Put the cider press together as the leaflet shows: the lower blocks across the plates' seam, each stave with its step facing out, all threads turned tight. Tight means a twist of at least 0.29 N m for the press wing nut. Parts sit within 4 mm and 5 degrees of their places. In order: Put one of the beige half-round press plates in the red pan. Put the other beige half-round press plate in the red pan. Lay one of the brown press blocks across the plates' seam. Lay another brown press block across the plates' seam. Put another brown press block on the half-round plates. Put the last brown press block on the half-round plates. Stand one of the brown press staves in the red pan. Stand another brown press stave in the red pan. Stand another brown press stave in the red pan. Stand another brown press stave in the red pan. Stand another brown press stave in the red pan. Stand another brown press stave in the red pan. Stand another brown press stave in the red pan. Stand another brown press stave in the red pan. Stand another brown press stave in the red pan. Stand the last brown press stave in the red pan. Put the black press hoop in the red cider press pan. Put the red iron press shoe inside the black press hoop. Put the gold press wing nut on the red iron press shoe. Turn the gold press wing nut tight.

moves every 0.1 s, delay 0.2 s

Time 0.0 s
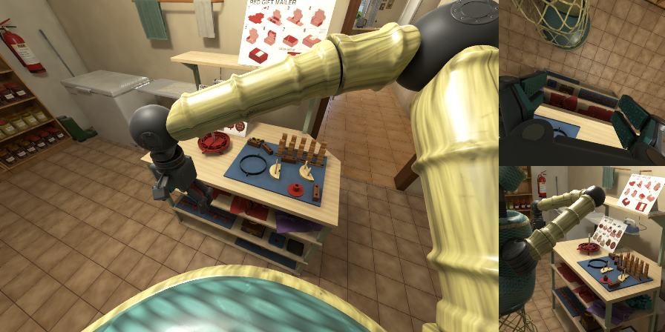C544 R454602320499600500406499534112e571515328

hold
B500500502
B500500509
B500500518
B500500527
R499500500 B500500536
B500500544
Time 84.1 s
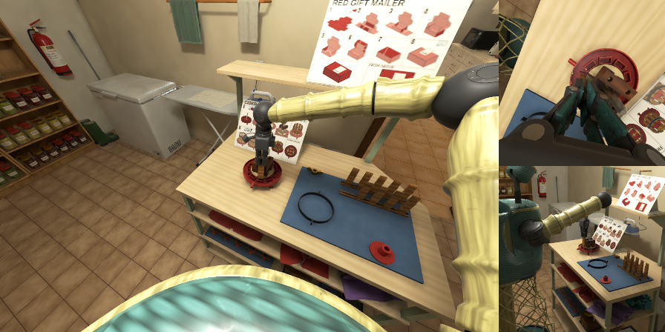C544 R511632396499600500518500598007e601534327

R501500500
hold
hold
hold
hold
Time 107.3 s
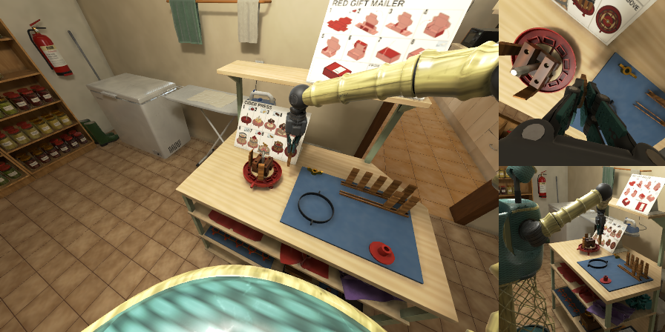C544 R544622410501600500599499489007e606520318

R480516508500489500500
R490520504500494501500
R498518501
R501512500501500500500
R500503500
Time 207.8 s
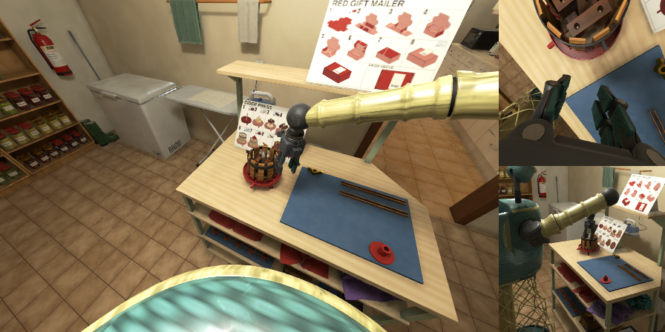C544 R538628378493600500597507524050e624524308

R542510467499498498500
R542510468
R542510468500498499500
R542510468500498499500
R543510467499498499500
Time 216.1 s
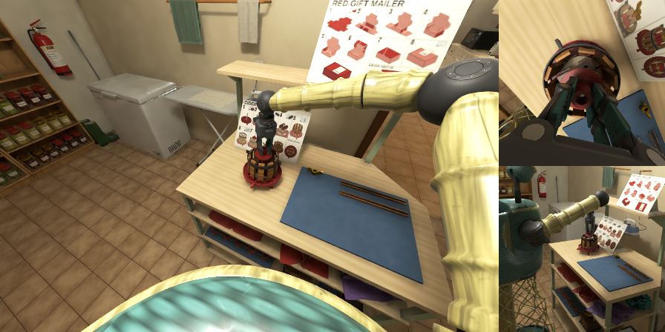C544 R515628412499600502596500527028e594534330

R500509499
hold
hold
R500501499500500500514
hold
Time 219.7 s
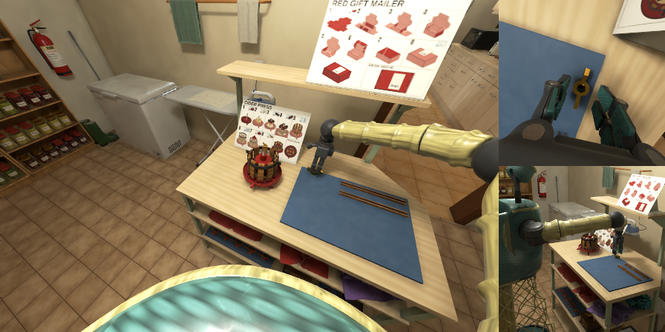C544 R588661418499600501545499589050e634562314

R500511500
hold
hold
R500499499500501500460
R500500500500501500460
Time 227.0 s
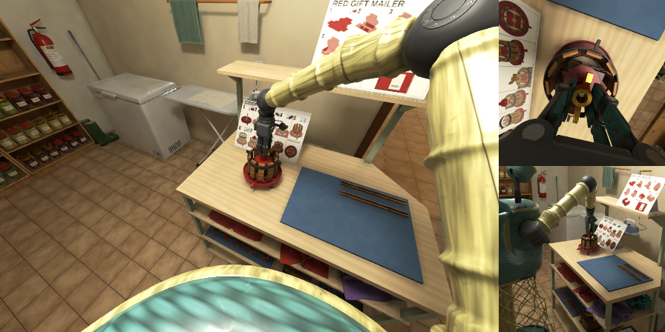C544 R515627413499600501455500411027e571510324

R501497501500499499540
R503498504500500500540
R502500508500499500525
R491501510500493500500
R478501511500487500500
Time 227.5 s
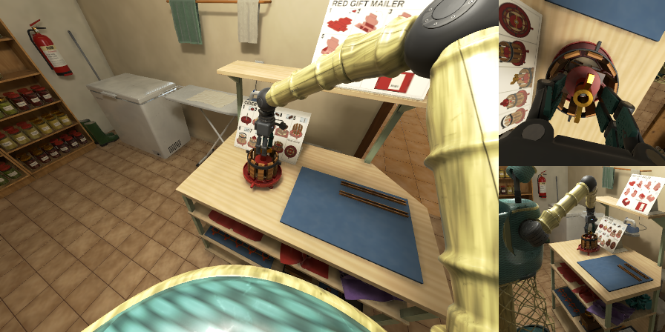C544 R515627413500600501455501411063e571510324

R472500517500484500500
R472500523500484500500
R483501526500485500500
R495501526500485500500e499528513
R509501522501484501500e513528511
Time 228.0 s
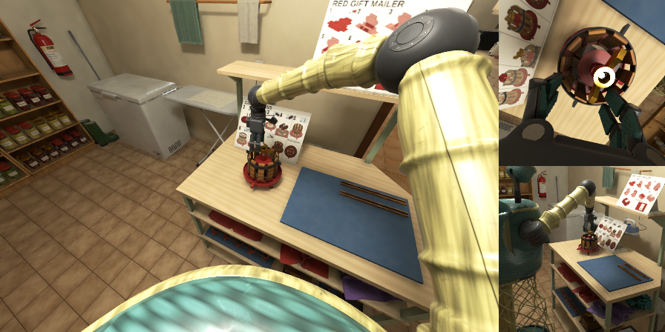C544 R505627422500600500476500403076e565519330

R521501518501484501500e519521506
R532501511500485500500
R538500505500485500500
R535500496501484500500
R528501488501484500500
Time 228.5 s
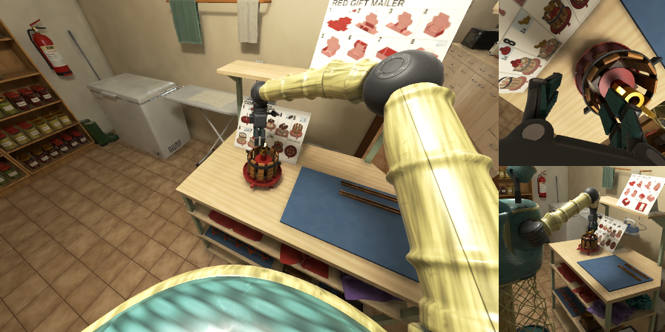C544 R511627433499600500506500400076e570531335

R515500480500485500500
R504500475499485500500
R491500471499484500500
R480499470500484500500
R466499469500485500500
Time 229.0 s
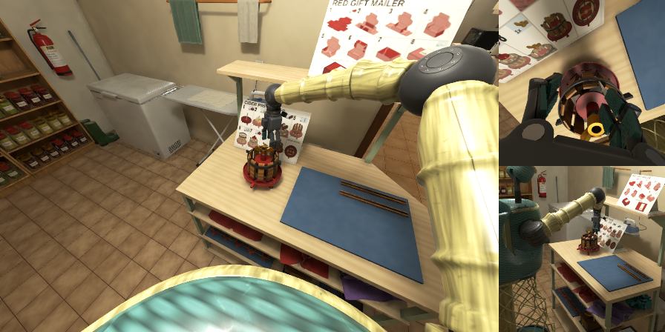C544 R523628425499600500535501406075e585528330

R457500471499485500500
R456500479499484500500
R461500490499484500500
R468500502500485501500
R475500511500485501500
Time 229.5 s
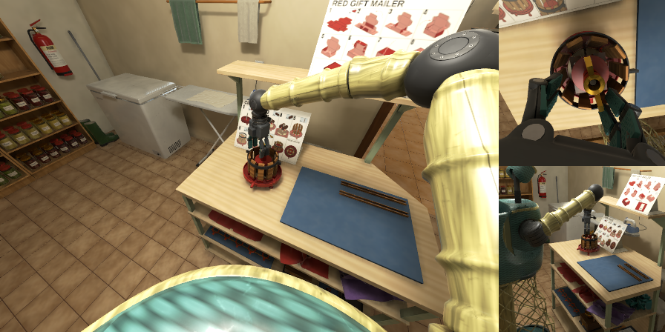C544 R506628410500600500562500421076e582524330

R485500520500485501500
R496501526500484500500
R509502533500484500500
R518502534500485500500
R523501527500485500500
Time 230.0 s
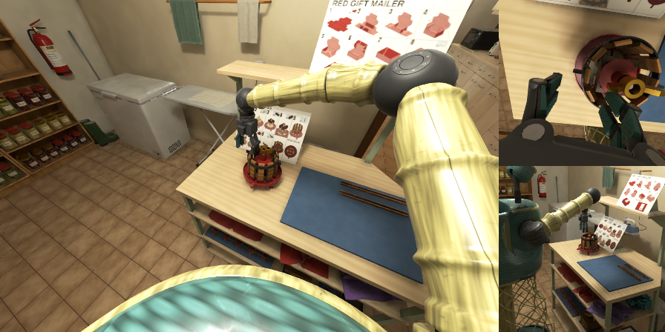C544 R495628418499600500582500443076e573532335

R525501516500485500500
R525501501501485501500e516495496
R524500489501484500500
R519499476500484500500
R513500466500485500500
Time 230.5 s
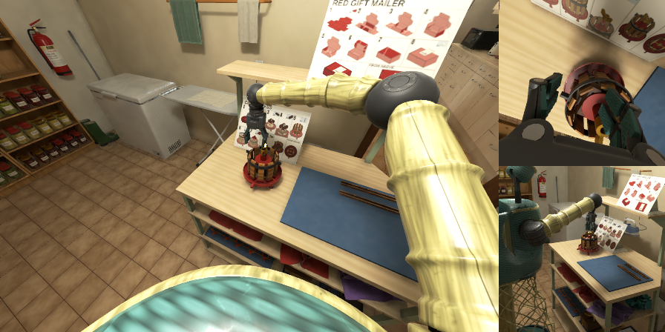C544 R507629429499600499595501470075e577539336

R506499456500485500500
R499498448499484500500
R492499452499484500500
R487500462499485500500
R480501475499485500500
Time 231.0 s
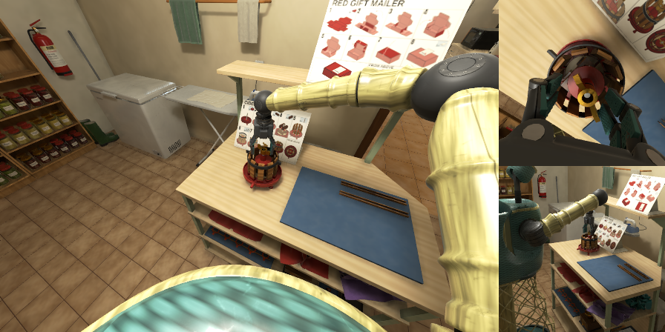C544 R512629412500600500600500497076e592530329

R476500486499485500500
R474500499499485500500
R475500512499485500500
R478501526499484501500
R482502535500484501500
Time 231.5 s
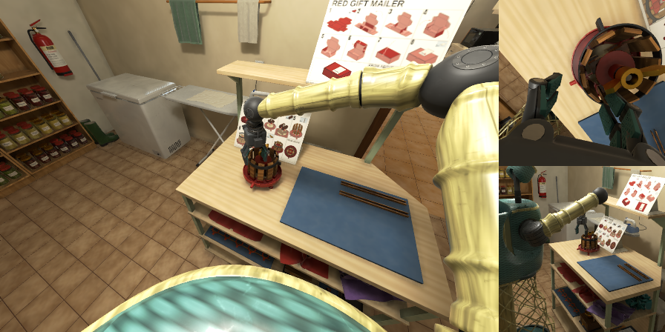C544 R503629397500600500596500526076e591529329

R491502535500485500500
R500501529500484500500
R512501521501484500500
R523500513501485500500
R531500502500485500500
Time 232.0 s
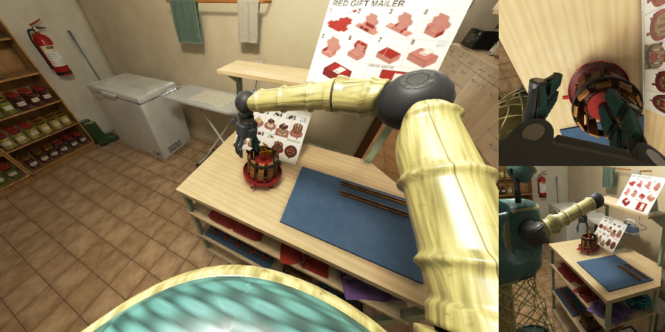C544 R495629412500600498584501554076e581540336

R536500492500484500500
R540500480500484500500
R541499470500485501500
R535499466500485500500
R524499466500485500500
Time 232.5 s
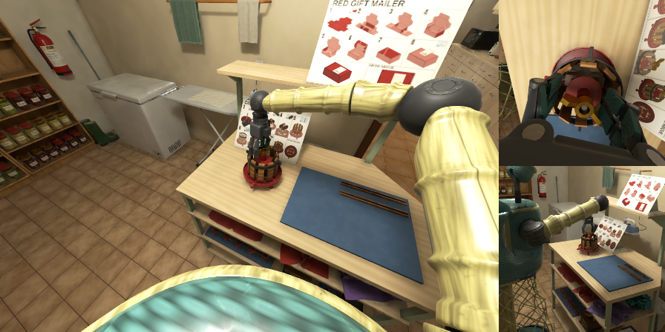C544 R509630414501600499564500577075e595541332

R508500469499485500500
R497500472499485500500
R486500479499484499500
R476500487499484499500
R465501497499485500500
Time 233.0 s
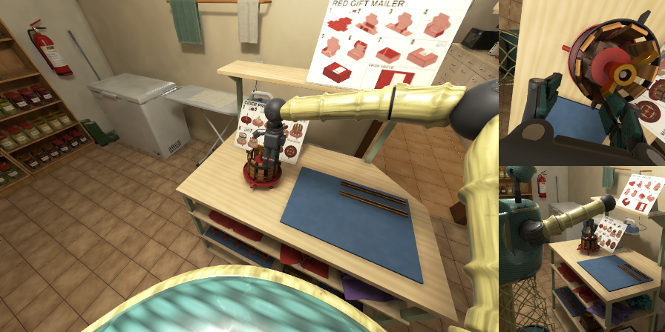C544 R522630395500600500537500593076e612538323

R460501505499485500500
R465501512500484500500
R476501517500484500500
R490501522500485501500
R502501526500485501500
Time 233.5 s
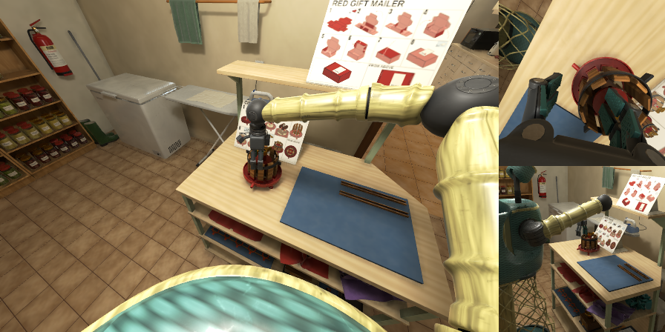C544 R505630395501600500507500600076e600540330

R516501526500484500500
R526501523500485500500
R529500516501491500500
R526500510501497500477
R514501509
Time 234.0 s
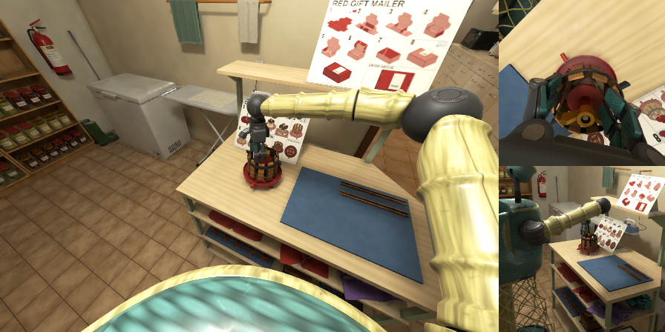C544 R509630407501600499477501597076e598546332

R503501510500501500500
R497501506
hold
hold
R501499499500500500460
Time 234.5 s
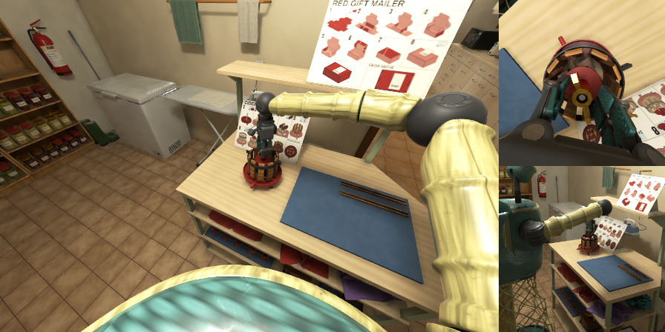C544 R515631412501600499475501597052e600548332

R500500500500500500460
R499500501500500500460
R500500500500500500463
hold
hold
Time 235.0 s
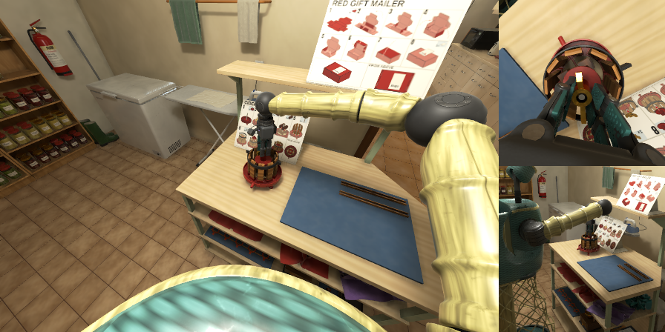C544 R515631412501600499475501597029e600548332

R500500500500513499500
R500500500501526499500
R500500500501531499500
R500500500501531500500
R500500500501531500500
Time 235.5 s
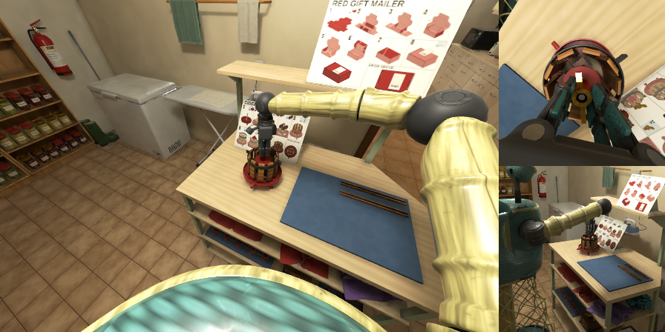C544 R515631413501600500500500600029e599547332

R500500500501531499500
R500500500501531499500
R500500500501529499500
R500500499501523499500
R500500500501516499500
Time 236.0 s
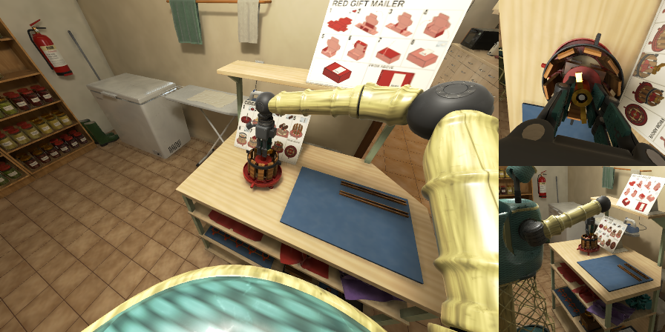C544 R515631413501600499556500583029e597543332

R500500500500514500500
R500500500500513500500
R500500500500513500500e496492499
R500500499500512500500
R500500499501510499500
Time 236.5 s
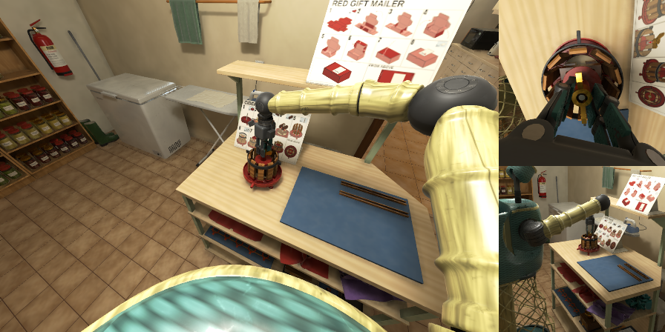C544 R515631413501600499577500563029e596540331

R500500499501509499500
R500500500500508500500
R500500500500508500500
R500500500500509500500
R500500500500509500500
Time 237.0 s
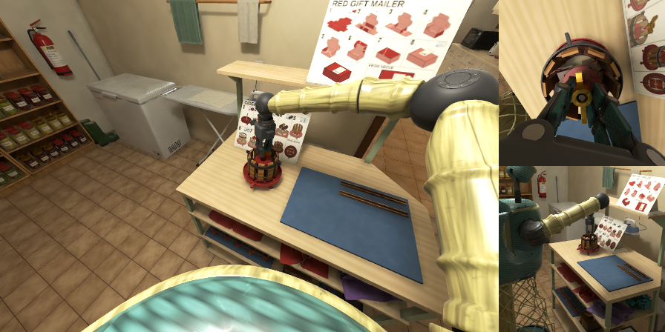C544 R515631413501600500589499546029e595537331

R500500500500507499500
R500500500500505499500
R500500500500499500500
hold
hold
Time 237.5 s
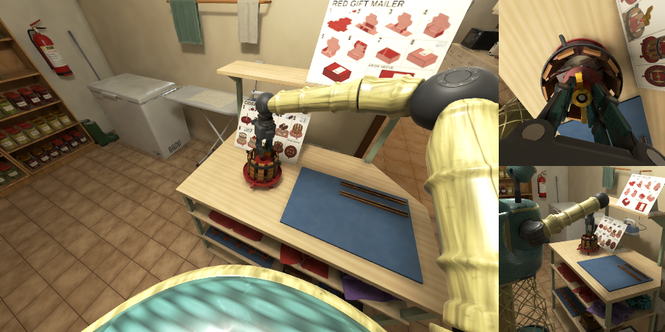C544 R515631413501600500593499538029e594537331

hold
hold
R500500500500499500520
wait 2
R500500500500500500500
hold
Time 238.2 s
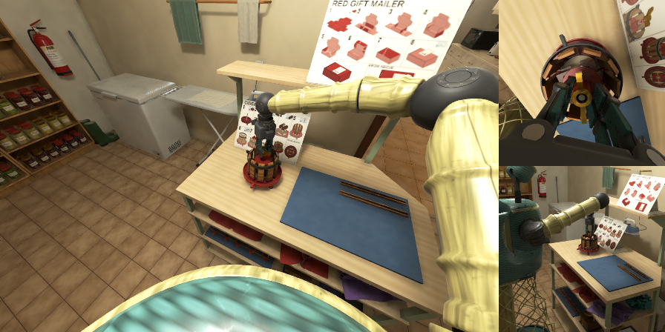C544 R515631413501600500592499539041e594537331

hold
R499489499
R499477499
R500468499
R501465497500500500531
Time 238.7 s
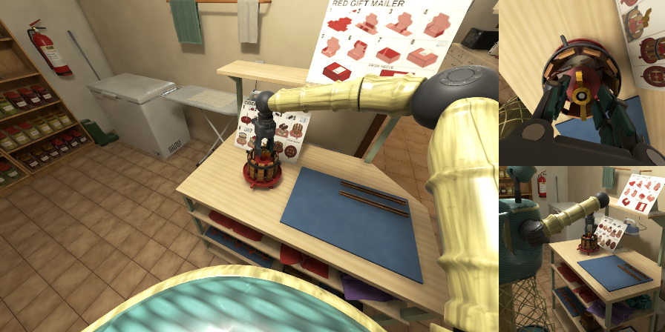C544 R515628412501600500592500539050e594536330

R502469491
R504476483
R505482473
R506486468
R506491471
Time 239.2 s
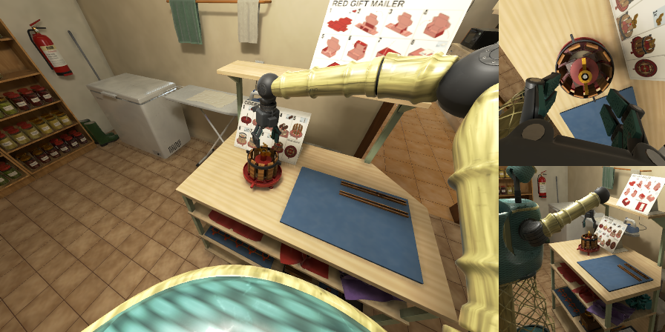C544 R516612407500600500592499539081e597527325

R504494479
R502498489
hold
R500500500
hold
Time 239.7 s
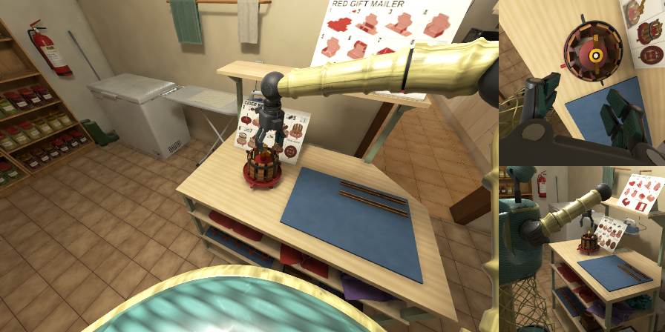C544 R518608395500600500592499539081e605520319

hold
hold
hold
hold
hold
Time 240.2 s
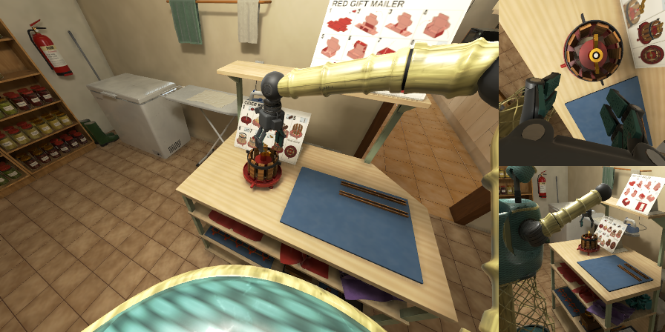C544 R518608395500600500592500539081e605520319

hold
hold
hold
hold
hold
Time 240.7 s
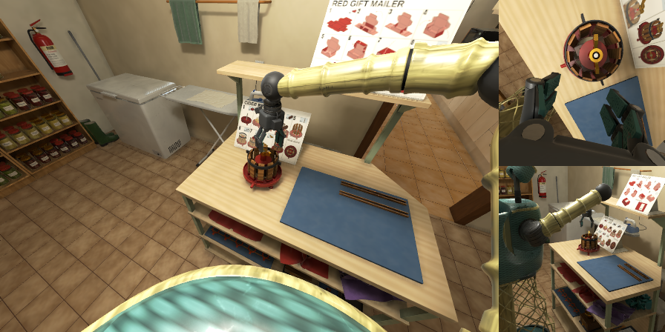C544 R518608395501600500592500539081e605520319

done
